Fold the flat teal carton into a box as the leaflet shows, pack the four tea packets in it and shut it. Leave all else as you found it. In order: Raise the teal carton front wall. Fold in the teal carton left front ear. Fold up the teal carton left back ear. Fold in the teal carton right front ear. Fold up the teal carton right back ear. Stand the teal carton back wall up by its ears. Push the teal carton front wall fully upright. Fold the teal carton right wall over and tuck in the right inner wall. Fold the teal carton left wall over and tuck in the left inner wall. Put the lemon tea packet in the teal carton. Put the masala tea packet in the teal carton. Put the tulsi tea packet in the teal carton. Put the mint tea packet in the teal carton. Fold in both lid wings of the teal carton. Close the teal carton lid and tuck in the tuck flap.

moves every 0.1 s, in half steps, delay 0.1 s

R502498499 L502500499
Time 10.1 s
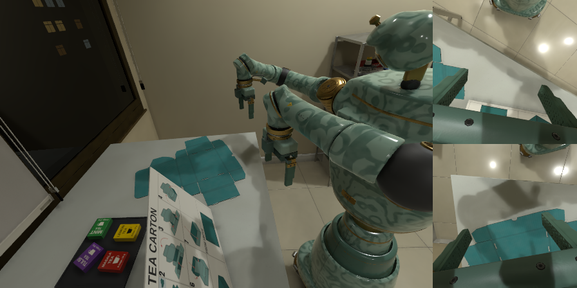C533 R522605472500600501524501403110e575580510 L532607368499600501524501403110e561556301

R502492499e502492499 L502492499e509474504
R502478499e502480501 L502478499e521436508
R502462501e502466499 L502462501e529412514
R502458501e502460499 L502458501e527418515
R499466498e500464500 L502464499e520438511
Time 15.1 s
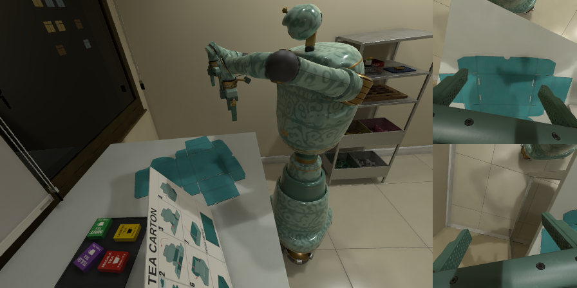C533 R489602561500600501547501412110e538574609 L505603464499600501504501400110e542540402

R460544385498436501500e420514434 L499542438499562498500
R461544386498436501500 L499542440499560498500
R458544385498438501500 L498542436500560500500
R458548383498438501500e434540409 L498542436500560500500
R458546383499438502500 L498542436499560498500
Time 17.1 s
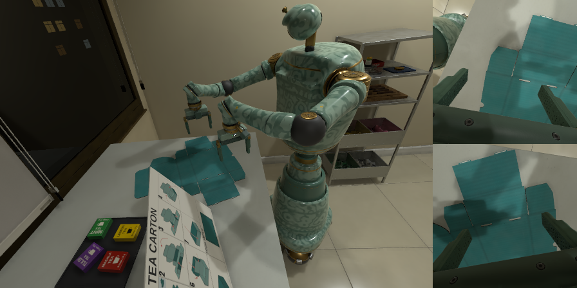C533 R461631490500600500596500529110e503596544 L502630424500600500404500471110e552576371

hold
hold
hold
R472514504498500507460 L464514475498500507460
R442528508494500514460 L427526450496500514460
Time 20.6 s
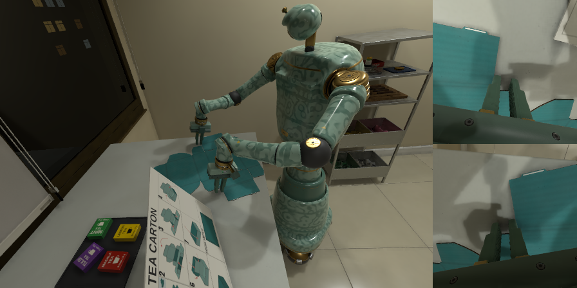C533 R454656497475597493593526526014e515617554 L481655401475597493407474474014e559595370

R523446485502500493500 L558438548503500489500
R535456471504500486500 L578462567504500484500
R543468461506500484500 L586476573504500484500
R546472458505500482500 L586476575504500484500
R548474459505500482500 L587476577505500482500
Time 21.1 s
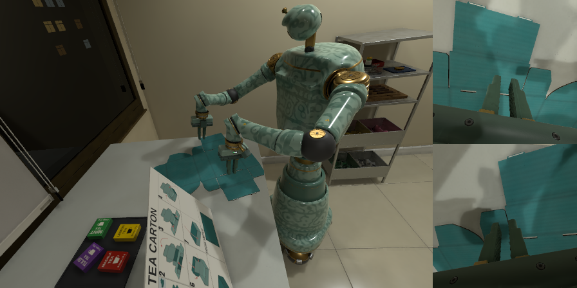C533 R462645491483599496595517526014e511612551 L498643416485599496405484474014e559587367

R548474457505500482500 L587476579505500482500
R546474458505500482500 L587476577505500482500
R543474461505500482500 L583478570504500484500
R528484475503500489500 L555486545503500489500
L522494519
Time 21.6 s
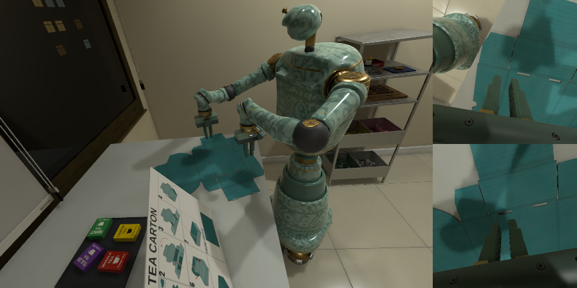C533 R473638480499600500596501526014e506603542 L520638434498600499404498474014e555580369

hold
hold
hold
hold
L501500502
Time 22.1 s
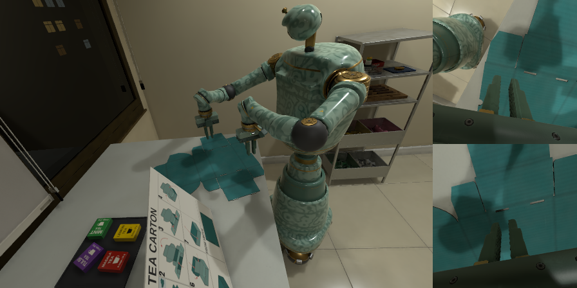C533 R473638479500600500596500526014e505602541 L521637435500600500404500473014e554580370

hold
L501500502
hold
hold
hold
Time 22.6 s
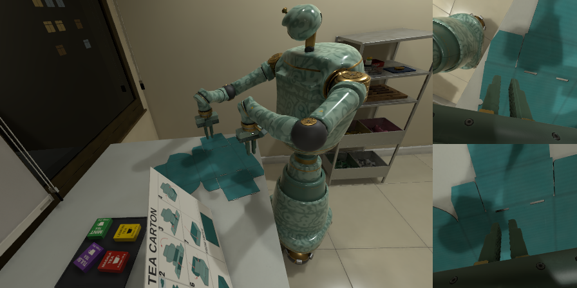C533 R473638479500600500596500526014e505602541 L521638435500600500404500473014e554580370

R504510472489500497540 L522508525502500499524
R507520444477500492540 L544518550504500501500
R507526431471500492540 L554526564504500501500
R506526434471500494524 L552526564505498503500
R507532438473500493500 L547532561502494501500
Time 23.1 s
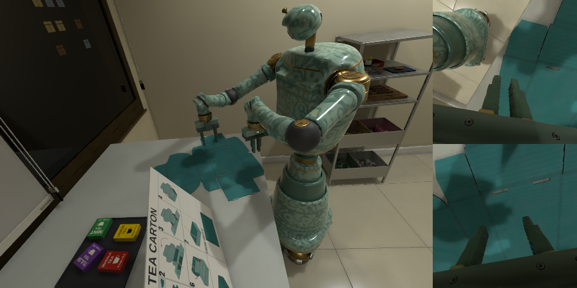C533 R474642469504599485596500526068e508608537 L529642445499600502404500473014e551582374

R505538444475500493500 L540540559500490500500e475536543
R503550462482500497500 L523554552498484499500
R503556480491500498500 L508560543493478498500
R502544493 L501548525495484497500
R501526498498500501500 L498528509
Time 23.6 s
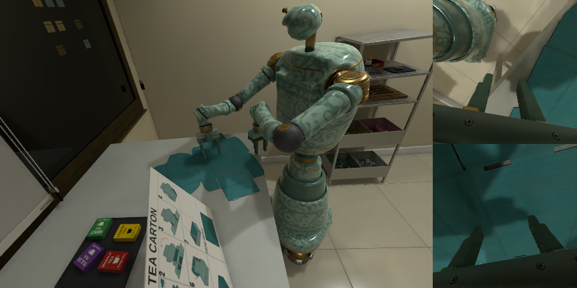C533 R475654459509595471596499527070e514616531 L536655458500600500408500461038e544591386

R501516498 L498516499
R502514499 L499514498
hold
L500508500500500500500
hold
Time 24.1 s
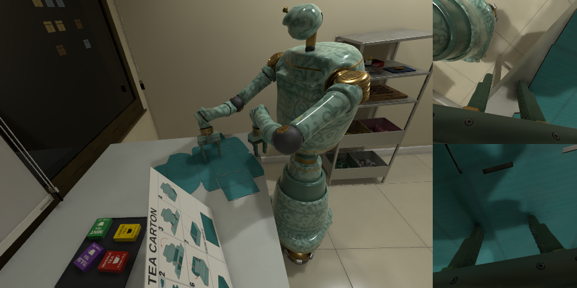C533 R475657458508595470596501527070e515618530 L536658459500600500408500460038e544594387

hold
L491506496
L481504493
L481500493502500501500
L486494496509500504500
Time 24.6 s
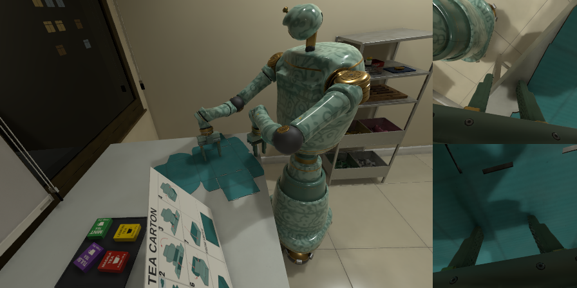C533 R475657458508595470596501527070e515618530 L534657458500600500408500460038e544593387

L491490498529500513500
L493490498545502520500
L494490493545510520500
L493488492536524517500
L495488489519544515500
